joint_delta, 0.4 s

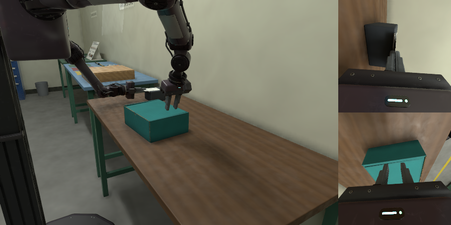R joints 95 46 -120 97 -48 12 53, 489 -158 155, 0 34 -94, -100 1 0, 28. L joints 31 42 -87 34 53 9 4, 630 466 80, 100 -5 -9, 9 0 100, 0. Torso joints 845. Base. Camera 33 -950 446, 46 82 -33, 87 -49 0

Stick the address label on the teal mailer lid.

R499499500498500501500500 L499550486581504473481502 B500500500
